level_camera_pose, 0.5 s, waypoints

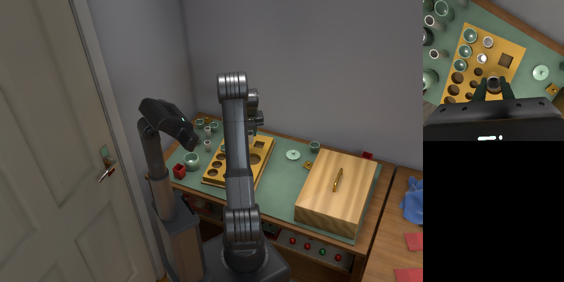R 55 1285 1476, -1 98 18, 100 -1 9, 29. Base. Camera 1445, -6 66 75, 100 9 0
R514821619499598518600499509029 B500500500

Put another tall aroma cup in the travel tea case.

R500823620498598518600500508021 B501500500
